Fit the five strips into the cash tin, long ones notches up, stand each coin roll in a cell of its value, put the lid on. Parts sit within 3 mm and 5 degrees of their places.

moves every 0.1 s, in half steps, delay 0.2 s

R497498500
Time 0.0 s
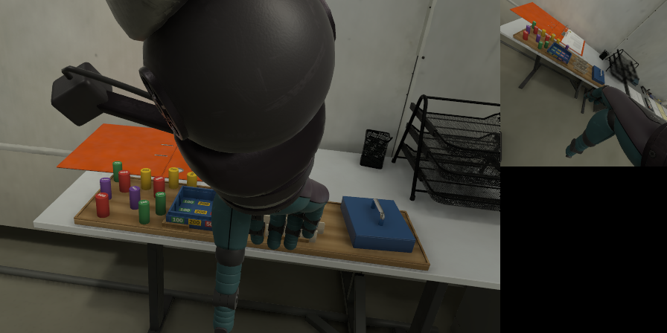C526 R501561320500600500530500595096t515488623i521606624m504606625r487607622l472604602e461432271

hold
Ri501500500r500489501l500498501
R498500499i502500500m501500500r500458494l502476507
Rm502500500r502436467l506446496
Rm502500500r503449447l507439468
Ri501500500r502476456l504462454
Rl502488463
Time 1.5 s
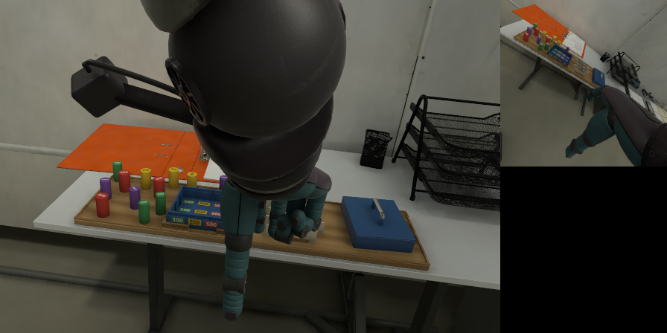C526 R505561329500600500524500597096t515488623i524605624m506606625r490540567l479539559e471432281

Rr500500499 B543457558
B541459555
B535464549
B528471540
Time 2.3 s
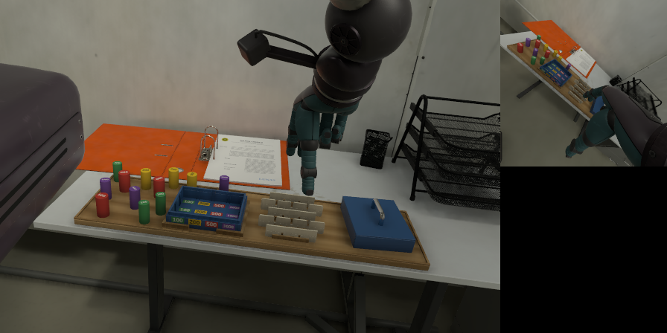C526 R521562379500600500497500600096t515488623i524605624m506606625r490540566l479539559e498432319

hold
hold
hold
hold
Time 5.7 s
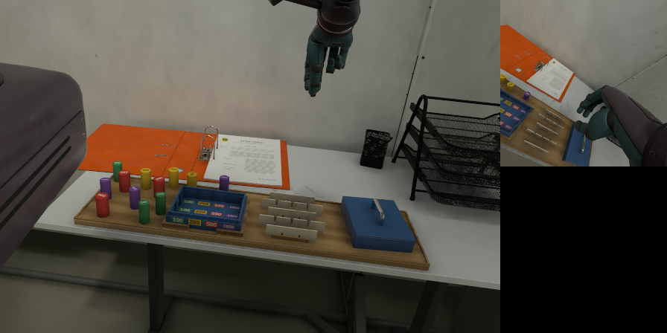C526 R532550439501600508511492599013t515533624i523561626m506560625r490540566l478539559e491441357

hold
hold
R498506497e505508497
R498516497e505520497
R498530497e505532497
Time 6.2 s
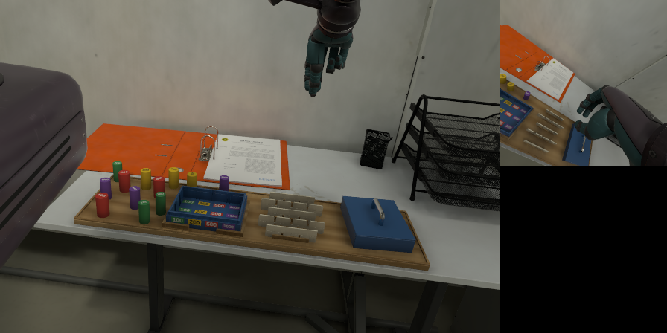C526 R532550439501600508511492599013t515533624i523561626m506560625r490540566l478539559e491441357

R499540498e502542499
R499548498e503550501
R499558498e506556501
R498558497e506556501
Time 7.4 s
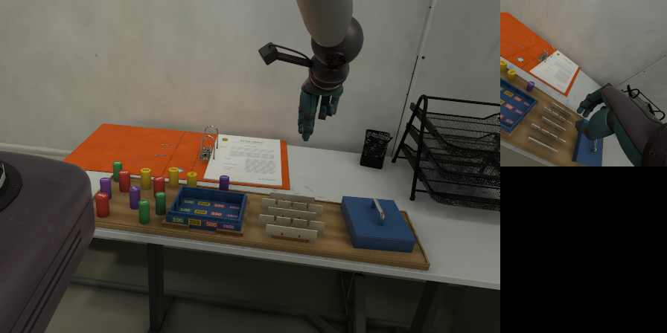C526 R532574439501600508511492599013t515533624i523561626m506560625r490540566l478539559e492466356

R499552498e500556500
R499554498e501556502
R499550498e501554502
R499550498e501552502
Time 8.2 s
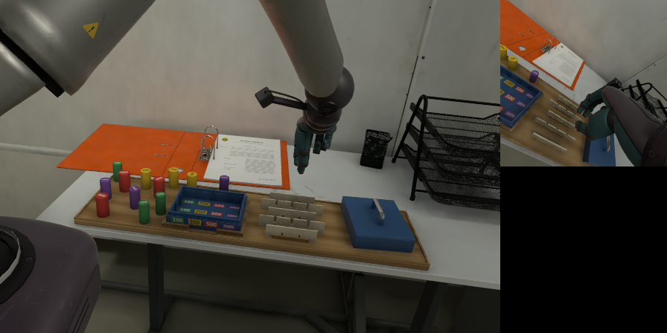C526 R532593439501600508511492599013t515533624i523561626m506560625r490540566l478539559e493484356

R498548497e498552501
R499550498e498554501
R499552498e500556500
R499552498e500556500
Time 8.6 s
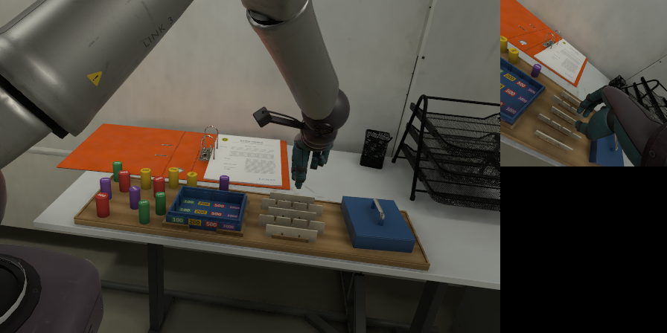C526 R532601439501600508511492599013t515533624i523561626m506560625r490540566l478539559e492493356

R499548498e497552499
R499540498e493546500
R499528498e494536501
R497516499
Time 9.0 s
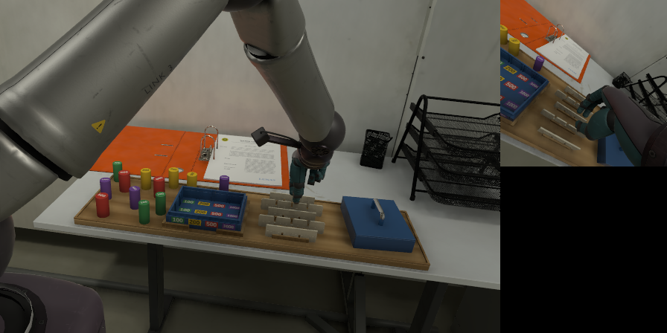C526 R532610439501600508511492599013t515533624i523561626m506560625r490540566l478539559e492502356

hold
hold
hold
R496526498
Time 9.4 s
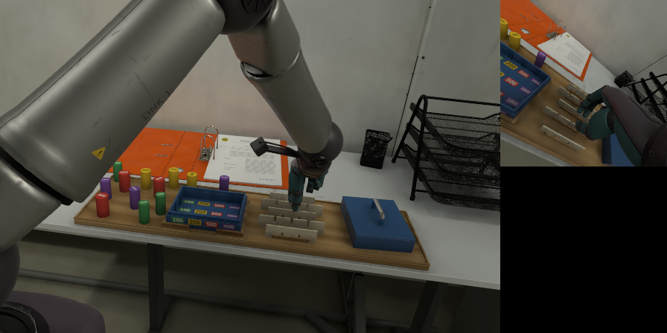C526 R532613439501600508511492599013t515533624i523561626m506560625r490540566l478539559e491505356

R496550498
R496564498
R497556499
R496536498
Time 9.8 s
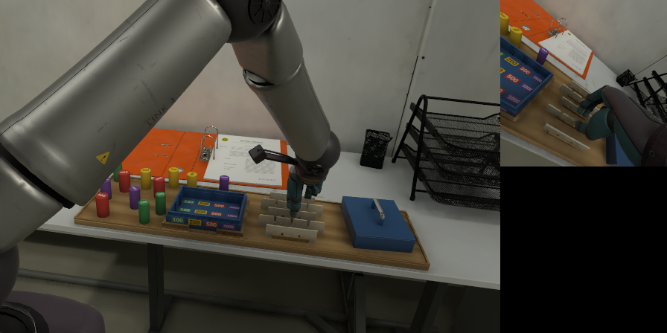C526 R532620439501600508511492599013t515533624i523561626m506560625r490540566l478539559e495508357

hold
R499504498
hold
hold
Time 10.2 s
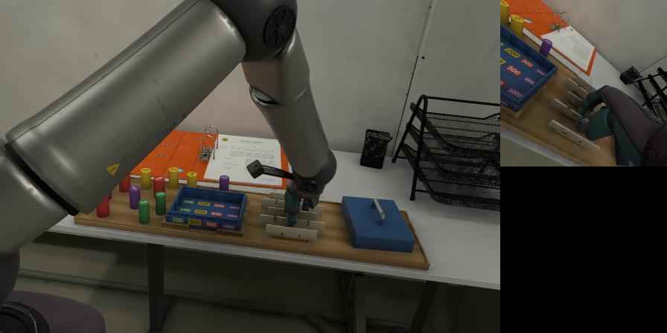C526 R532625439501600508511492599013t515533624i523561626m506560625r490540566l478539559e497511357

hold
Rt500505500i500494500m500495500
hold
Ri500494500m500495500
Rt500504500i500493499m500495500
Rt500504500m500495500
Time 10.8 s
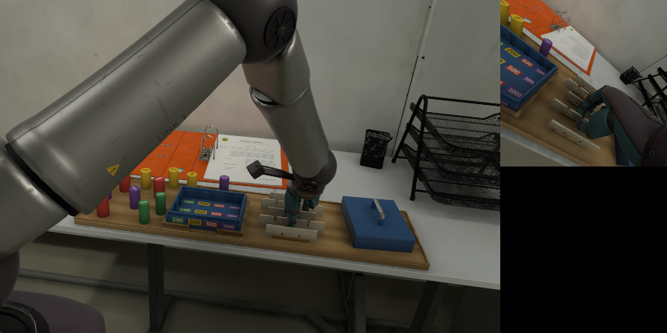C526 R532625439501600508511492599005t515537624i523556626m506556625r490540566l478539559e497511357

Rt500501500i500498500m500498500
Rt501514494i498493497m500494496r500500499l501500499
Rt503527486i496486493m499488492r500500497l501500498
Rt505536479i495481490m498483489l501500497
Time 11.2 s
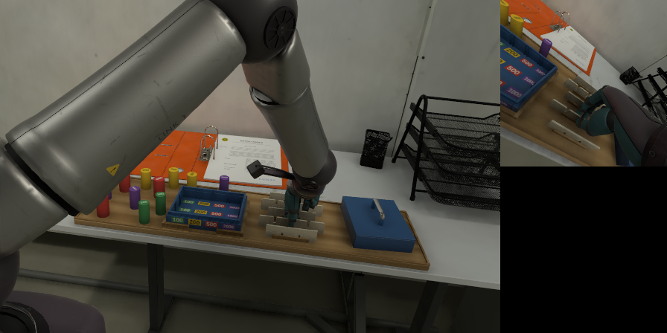C526 R532625439501600508511492599000t515538625i524553626m506553626r490540566l478539559e497511357

Rt505534481m498484490r500500497
R498484497r500500497l501500498
R498460497r500500497l500500498e482476494
R490432499r500500497l500500498
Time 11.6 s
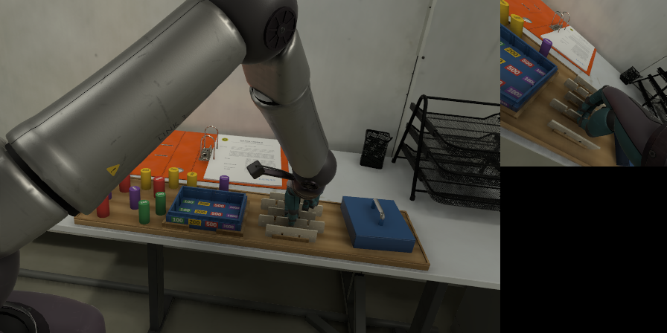C526 R532625439501600508511492599000t515541623i524552625m507553625r490540563l479540556e497511357

R477408500501502497500
R447414505500500496500r500501497l500501498
R412440509499500494500
R385470512e448456492
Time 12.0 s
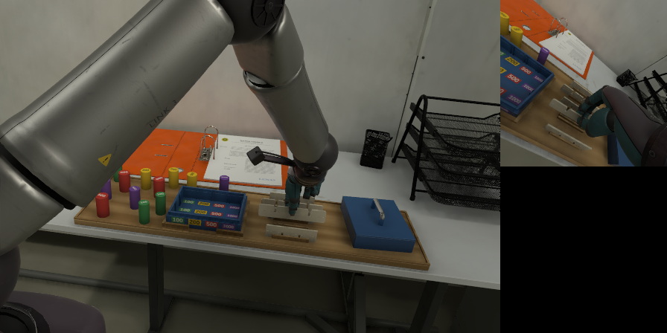C526 R530613440502600509512491599000t515541623i524552625m507553625r490540560l479540554e489502356

R375488514499500494500t506533481m498483490r500501498l500501498
R372496513499500494500
R372498513499500494500
R378500511500500496500r499501499
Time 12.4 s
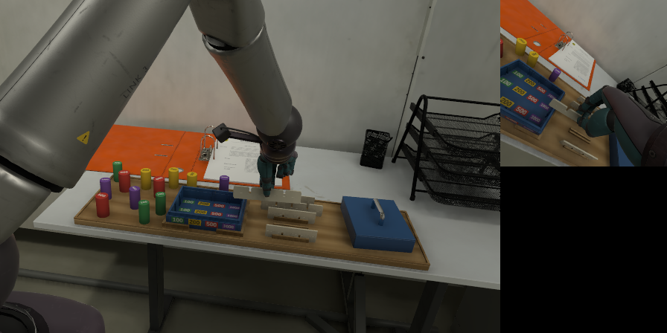C526 R511608442505600508511491599000t515541623i524552625m506552625r490541557l478541552e481495354

R387502511500500496500
R408510507500500496500e515508498
R430520505e525518506
R457522503
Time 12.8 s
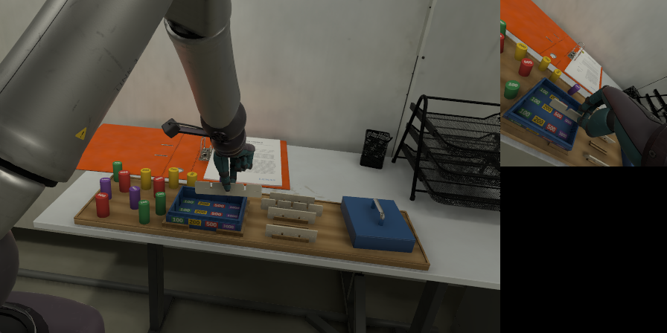C526 R491608444508599508511491599000t515541623i524552625m506552625r490542556l478541551e480494353

R479514501
hold
hold
hold
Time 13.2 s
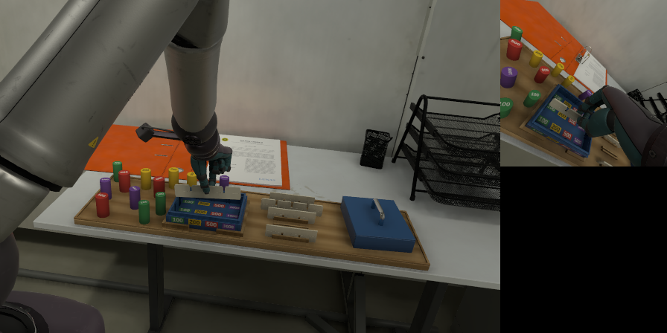C526 R484611445509599507511492599000t515541623i524552625m506552625r490542556l478541551e483497354

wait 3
Rt506533482i495480490r500501500
hold
hold
R501502497502498499500
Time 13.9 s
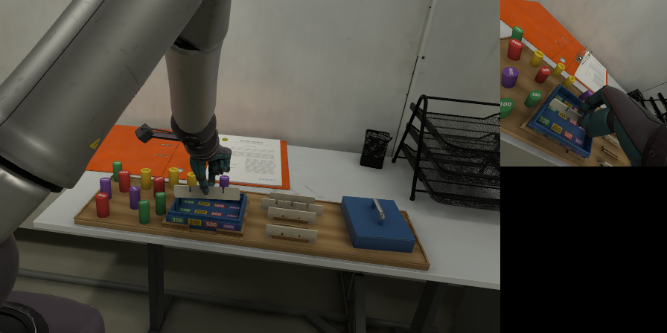C526 R483611445509599507511492599000t515541623i523552625m505552625r490543556l478541551e484497354

R501508494505498497500
R504510495508498498500
R503510498
R502510499
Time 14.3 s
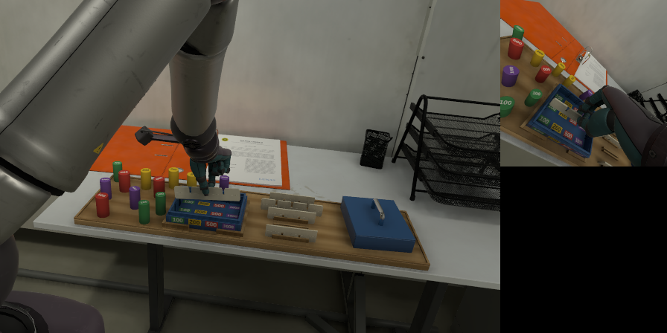C526 R484613445510599509510489599000t515541623i523553625m505552625r490543556l478541551e489500352

R499512498
R499512498
R499510498
R499510498
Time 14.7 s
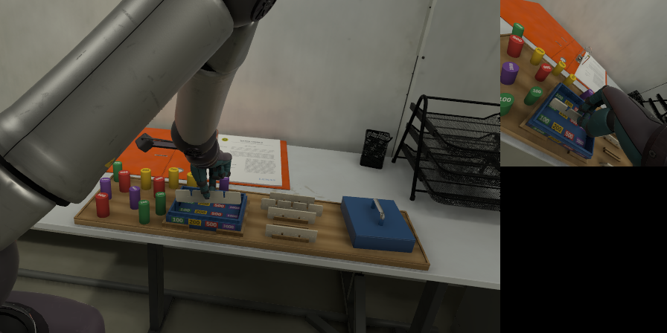C526 R484615445510599511510488599000t515541623i523553625m505552625r490543556l478541551e493503352

R496510498
R496510498501500502500
R499508498501500506500
R502508499502500511500
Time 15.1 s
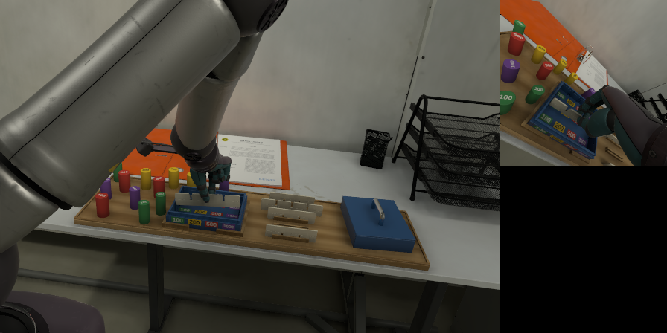C526 R484617445510599511510488599000t515541623i523553625m505552625r490543556l478541551e495505352

R503508498503500512500
R503508498502500511500
R502510499502500508500
R502512499501500506500
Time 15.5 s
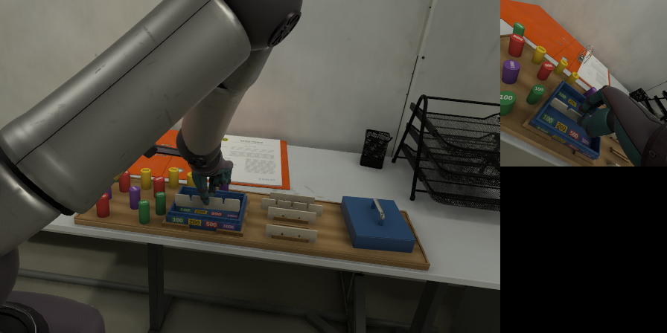C526 R484618445505599512510488599000t515541623i523553625m505552625r490543556l478541551e498507351

R502514499
R501512497
R501512497
R501512497
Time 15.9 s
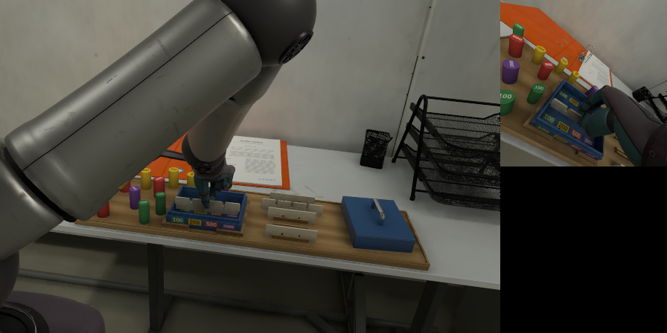C526 R484621445501599513511487599000t514541623i523552625m505552625r490543556l478541551e501511350

R499514498
R499514498
R499510498
hold
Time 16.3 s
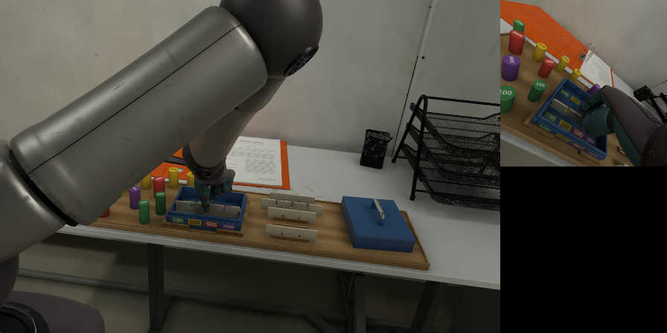C526 R484623445501599513511487599000t514541623i523552625m505552625r490543556l478541551e503514351

hold
hold
Rt504522490i497486494m500489494
Rt501505498i499497499m500497499
Rt500498500i500502500m499501500
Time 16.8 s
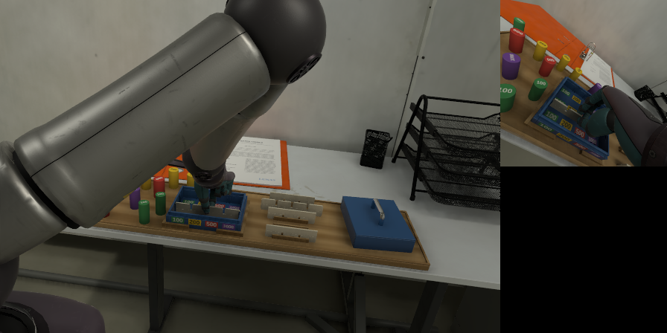C526 R484624445501599513511487599000t514541623i523552625m506553625r490543556l478541551e504515351

Rt500497500i500503500m499503500
Rt500494500i500507500m499506500r500500501l500500501
Rt500493501i500508500m500507500r500499502l500500503
Rt500495501i501505500r500498506l500499503
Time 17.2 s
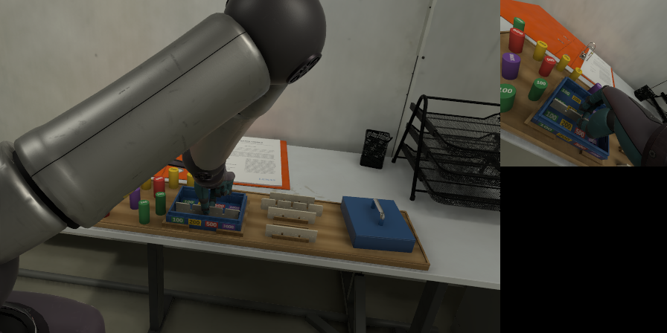C526 R484624445501599513511487599004t514537623i523556626m506556625r490543556l478541551e504515351

Rt501498501m501502500r500499504l501498505
R499490498l501499503
R499466498r500498503
R509444499r500498504l500500502
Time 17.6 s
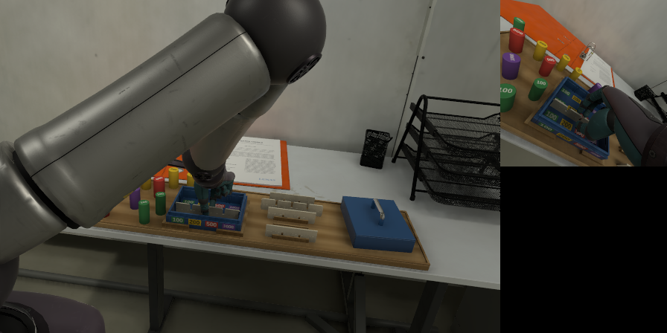C526 R484624445501599513511487599014t515532624i524561626m506561625r490541561l478540556e504514351

R537436508497500499500
R569446517r500500502
R596462526r500501501l500500501
R610480526r500501501e448482541
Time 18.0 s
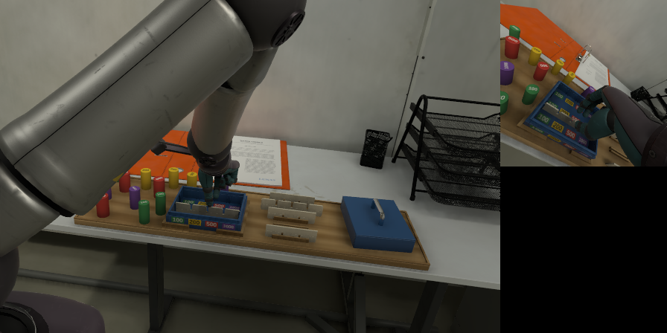C526 R490615446501599511511489599014t515532624i524561626m506561625r490539565l478540558e494504351

R617490527498500501500l501500501e465504547
R617496527
R617498527497502499500
R612498525l500499501
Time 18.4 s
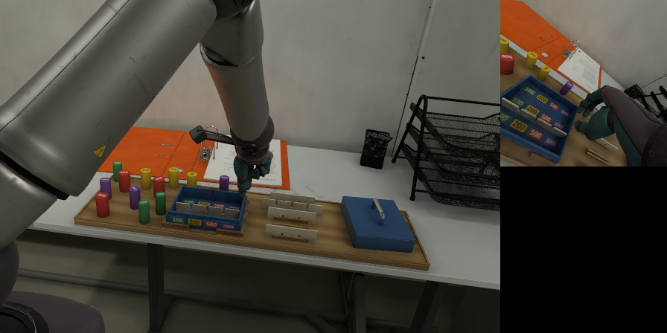C526 R509613451501599511511489599014t515532624i524561626m506561625r490540566l479540559e487503359

R603498523497502499500
R590502520e516546530
R569510517
R548516510
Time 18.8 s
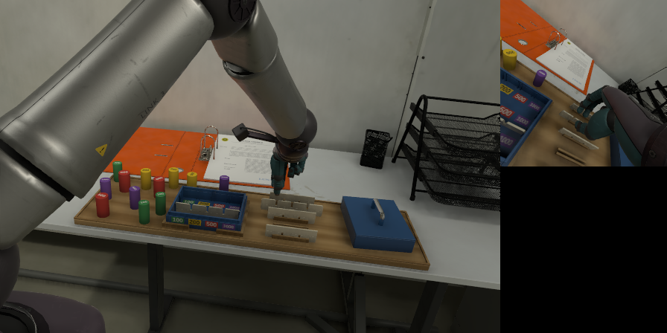C526 R527613455501600509511491599014t515532624i524561626m506561625r490540566l479539560e488509366

R526512505
hold
hold
hold
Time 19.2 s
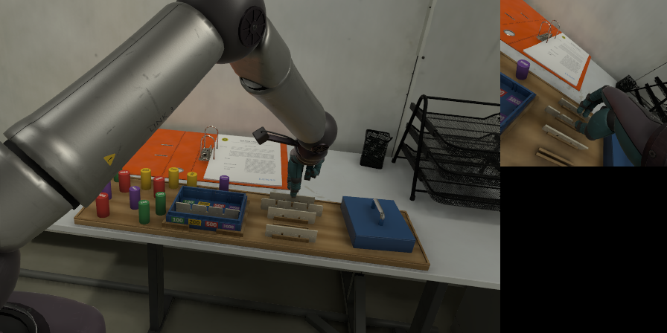C526 R534615457501600509512491599014t515532624i524561626m506561625r490540566l478539560e490514368

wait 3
R497518499
R497540499
R497552499
R498546501
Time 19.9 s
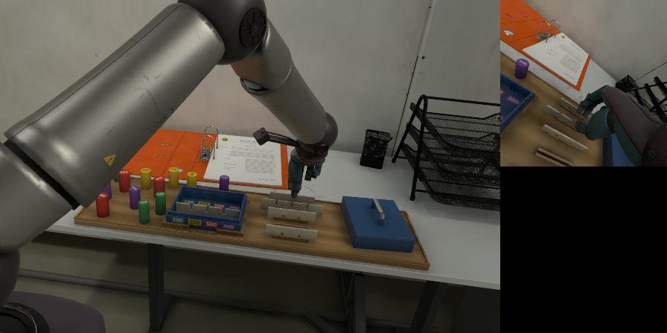C526 R534617457501600509512491599014t515532624i524561626m506561625r490540566l478539560e491516368

R499528498
R499512498499500498500
hold
hold
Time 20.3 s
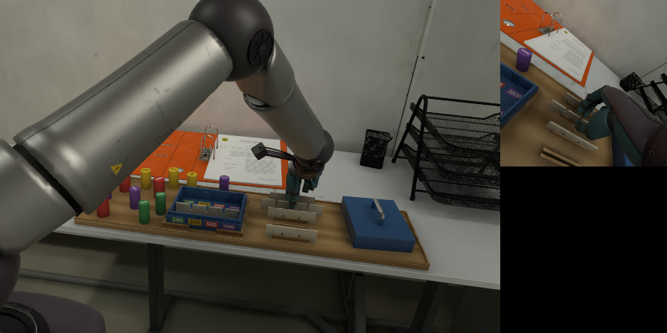C526 R534624457501600509512491599014t515532624i524561626m506561625r490540566l478539560e493520369

hold
R499498498t500505500i500494500m500495500
hold
Rt500505500i500494500m500495500
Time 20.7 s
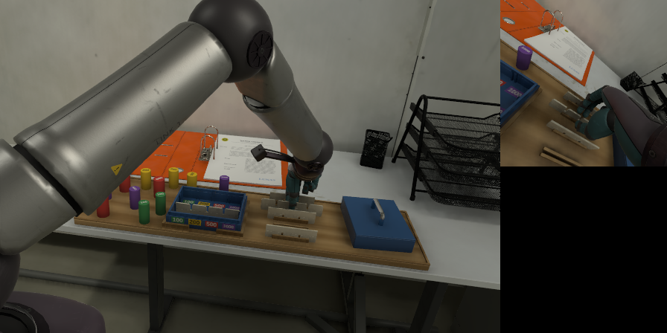C526 R534624457501600508512492599012t515533624i524560626m506560625r490540566l478539560e493520369

Rt500505500i500494500m500495500
Rt500505500i500495500m500495500
Rt500503500m500495500
Rt501514494i498492496m499494496r500500499l500500499
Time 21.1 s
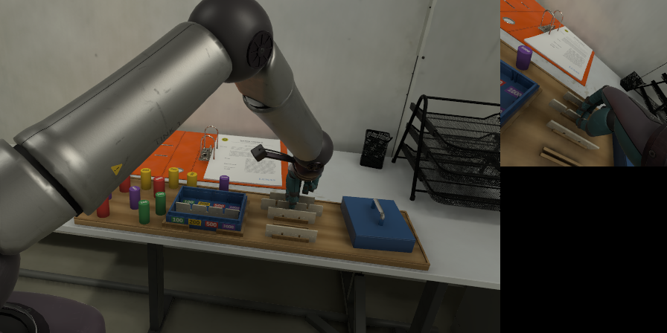C526 R534624457501600508512492599000t515538625i524554626m506554626r490540566l478539560e493520369

Rt503528486i496486493m499489492r500500497l501500497
R499496498t505538478i495482490m498484489
R499472498r500500497l501501497
R496444498t505535480i495481490m498483490r500500497l501501497e485468491
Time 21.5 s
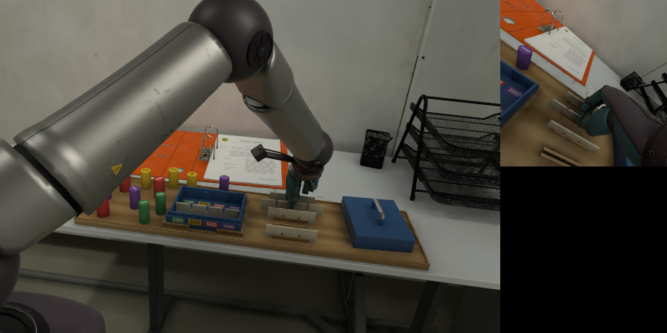C526 R534624457501600508512492599000t515541624i524552625m507553624r490540564l479539557e493520369

R482416497
R460406496501500497500r500500497l500500498
R426426494500500496500i495481491r500500497l500500498
R396456491499500494500
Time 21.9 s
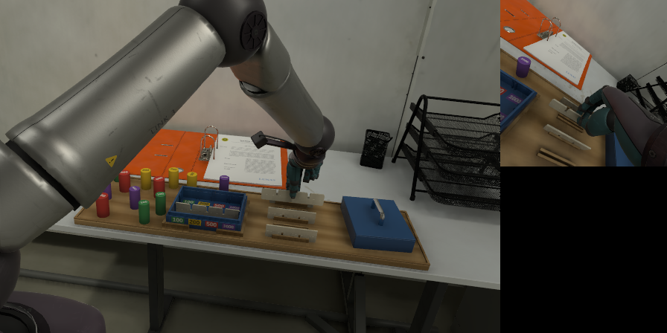C526 R532613457502600508512491599000t515541624i524552625m505553625r490540561l479540554e488512367

R377482491499500494500t506535480r500501498l500501498e444442485
R370494491499500494500e449452486
R369498489499500494500
R370500491499500494500i496480490r500501499l500501499
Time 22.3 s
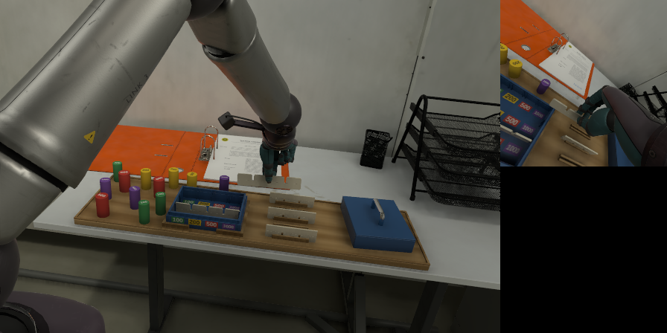C526 R513608456505600508512491599000t515541624i523553626m505553624r490541558l479541552e479501365

R379500490
R393504490500500496500
R418514492500498496500r499501499
R442522493
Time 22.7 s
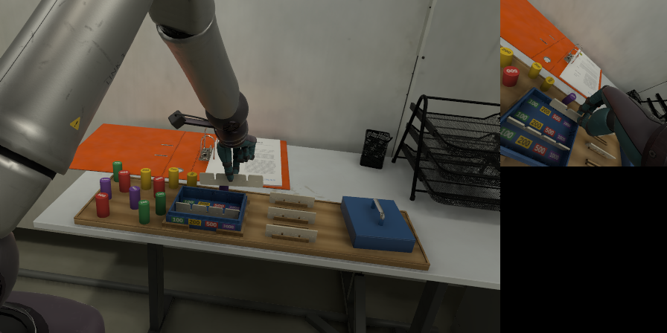C526 R492608455509599508511491599000t515541624i522553626m505553624r490541557l478541551e470496364

R469520495
hold
hold
hold
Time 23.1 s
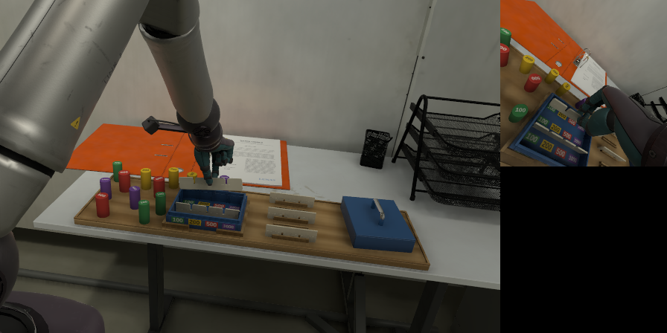C526 R484611454510599507510492599000t515541624i522553626m505553624r490542556l478542551e470496364

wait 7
R500500500
hold
hold
hold
R501500497
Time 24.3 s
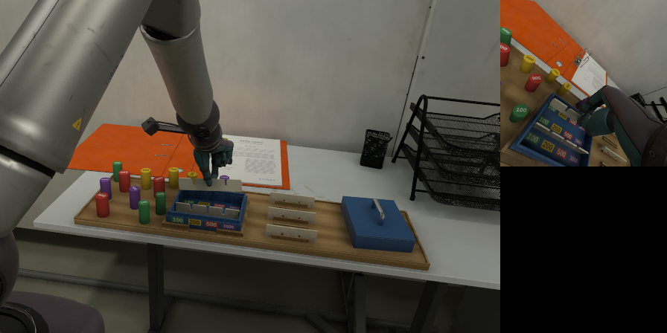C526 R484611454510599507510492599000t515541624i522553626m505553624r490542556l478542551e471496364

R502506496503498501500t505534481i496479490r500501499
R505508497504494502500
R506510499505494504500
R504510500
R502512499
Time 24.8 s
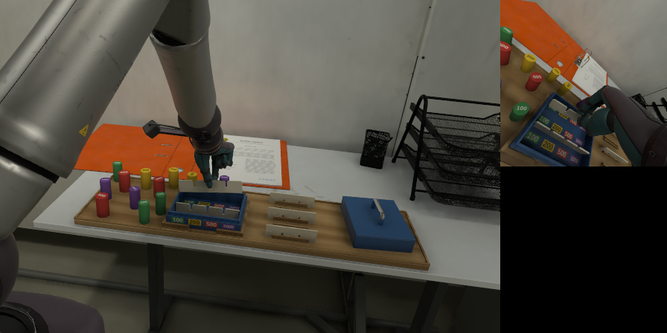C526 R485613454509599509508490599000t514541624i523552626m505553624r490543556l478542551e477498363

R499512498
R499512498
R501510497
R499508498
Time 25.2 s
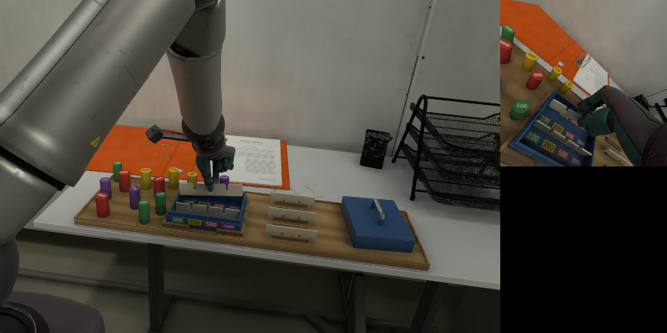C526 R485615454508599510508490599000t514541624i523552626m505553624r490543556l478542551e481501362

R494508499
R494510499502500503500
R499510498502500508500
R503510498502500511500
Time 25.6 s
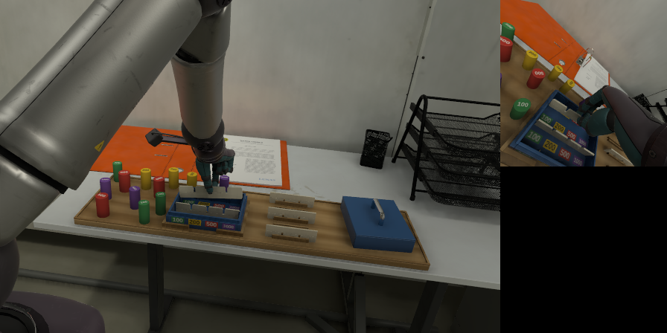C526 R485617454508599510508489599000t514541624i523552626m505553624r490543556l478542551e484503362

R503508498502500511500
R503508498502500511500
R503510498
R502512499500500504500
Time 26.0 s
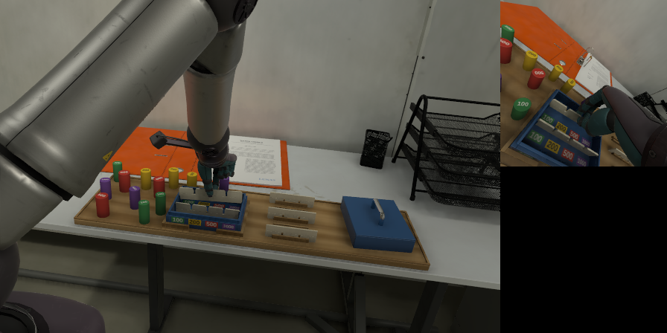C526 R485619454501599511509489599000t514541624i523552626m505552624r490543556l478542551e489506361

R502512499i495479489m500484491
R502512499
R501514497
R499514498
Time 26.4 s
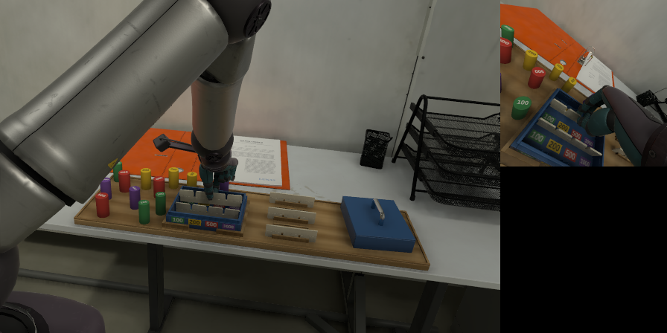C526 R486621454499599511509489599000t514541624i523552626m505552624r490543556l478542551e491508361

R499512498
R499510498
hold
hold
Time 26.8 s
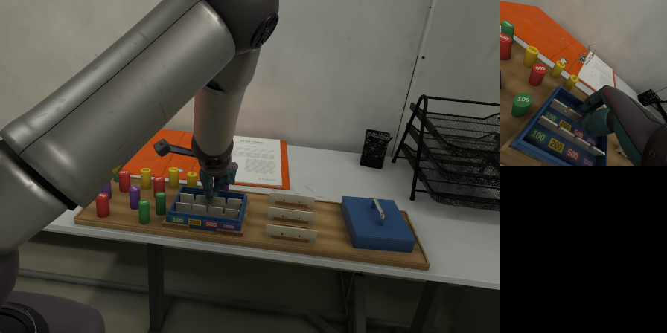C526 R486623454499599511509489599000t514541624i523552626m505552625r490543556l478542551e494511361

R499500498
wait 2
Rt503524489i497486493m500490494
Rt501506498i499497499m500497499
Rt500498500i499502500m500501500
Rt500497500i499503500m500504500
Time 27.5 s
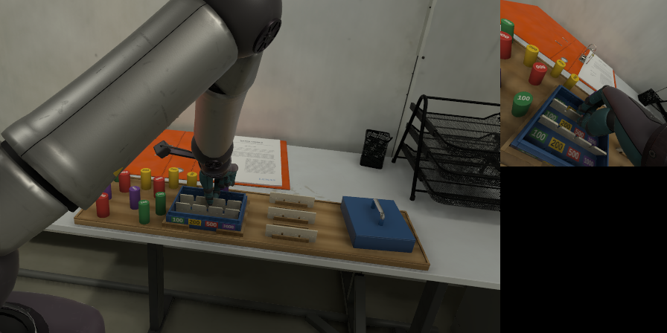C526 R486624454499599511509489599000t515540624i525552625m504552625r490543556l478542551e494511361

Rt500494500i500507500m500507500r500500501l500500501
Rt500494500i500509500m501508500r500498504l500499504
Ri500506500m502505501r500499503l500499503
Rt500498500r500498506l501498505
